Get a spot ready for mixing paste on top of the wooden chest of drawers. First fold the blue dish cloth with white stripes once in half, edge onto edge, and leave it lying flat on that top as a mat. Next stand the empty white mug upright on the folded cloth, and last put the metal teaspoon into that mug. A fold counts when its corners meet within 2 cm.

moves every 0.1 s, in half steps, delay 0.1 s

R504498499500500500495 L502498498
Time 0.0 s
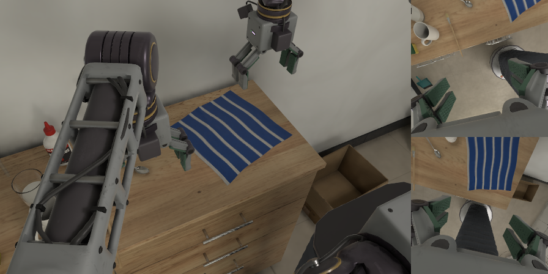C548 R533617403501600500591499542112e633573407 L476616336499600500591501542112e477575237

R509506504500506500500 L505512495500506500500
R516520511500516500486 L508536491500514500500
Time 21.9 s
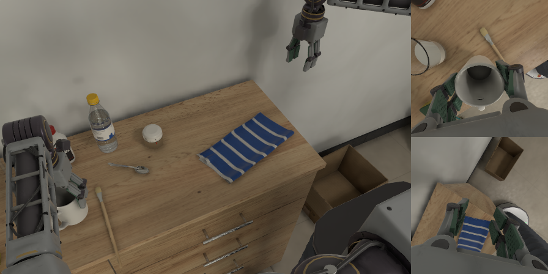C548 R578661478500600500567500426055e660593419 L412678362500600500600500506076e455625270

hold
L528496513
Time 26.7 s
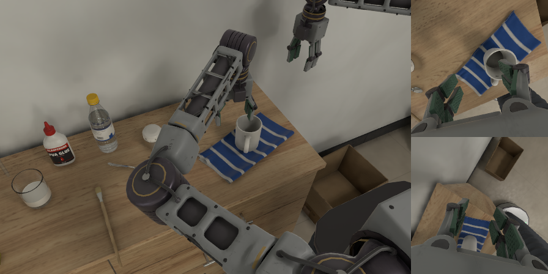C548 R578661478500600500567500426055e660593419 L513671426500600500596500529083e475636333

L384500469500460500488e462494450
L384500469500460500500
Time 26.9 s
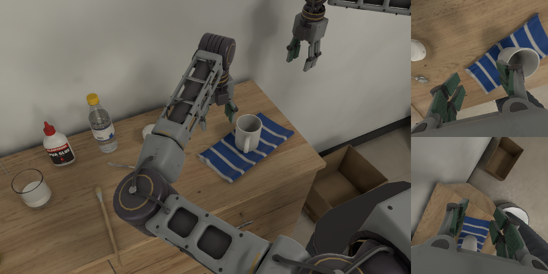C548 R578661478500600500567500426055e660593419 L501672423500600500591500542074e471636327

L384498469500460502488
L386500469500462502500
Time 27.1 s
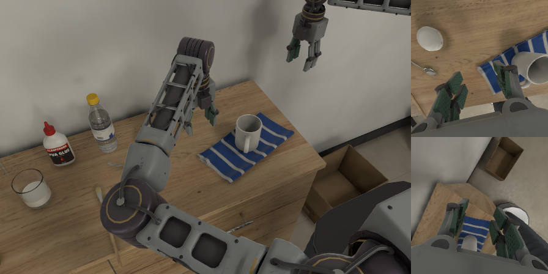C548 R578661478500600500567500426055e660593419 L489672420500600500583500555064e467635322

L386500469500462502489
L384502469500460500500
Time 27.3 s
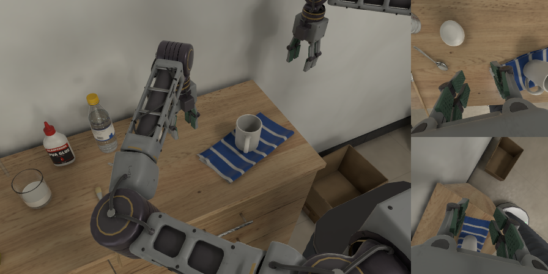C548 R578661478500600500567500426055e660593419 L476672417500600500575500566054e465635317

L386506469500460500492e485490471
L386514469500460502500
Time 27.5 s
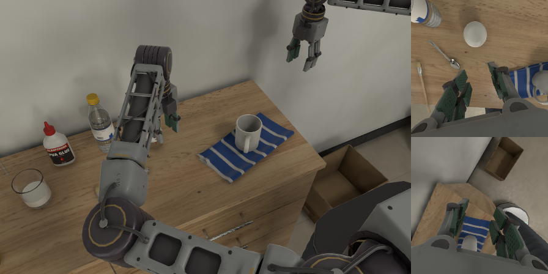C548 R578661478500600500567500426055e660593419 L464673414501600500564500577044e463634313

L392526470500462502500
L405546474500466502500
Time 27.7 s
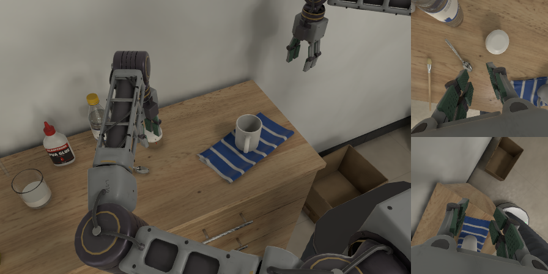C548 R578661478500600500567500426055e660593419 L452675411500600500553500585040e462634311

L419560477500472502500
L440556481500480502500
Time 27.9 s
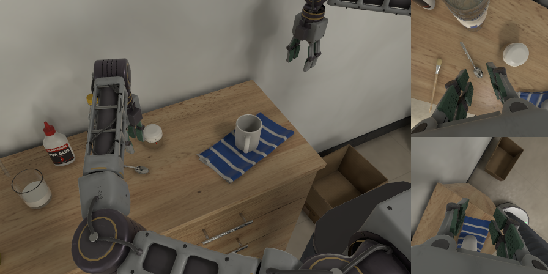C548 R578661478500600500567500426055e660593419 L442681408500600499542500591040e462635309

L460540487502486502500
L483520493
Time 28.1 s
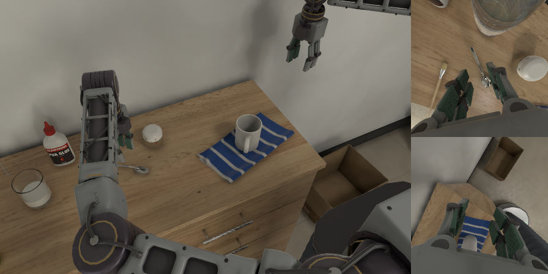C548 R577661478501600500567500426055e660593419 L436687407501600499536500593040e462637309

hold
L504496501
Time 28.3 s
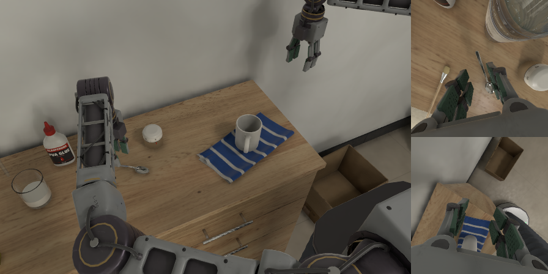C548 R577661478501600500567500426055e660593419 L434689406500600500534500594040e462637308

hold
L504496499500500500500
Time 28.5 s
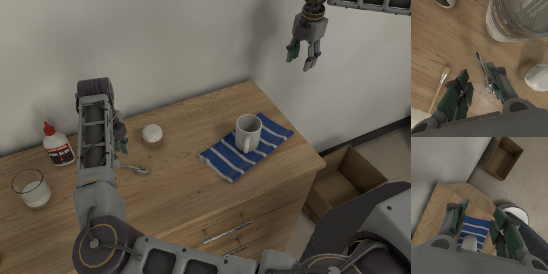C548 R578660478500600500567500426055e660593419 L434689406500600500534500594040e462637308

L502498498500500500492
L497514504500496500500
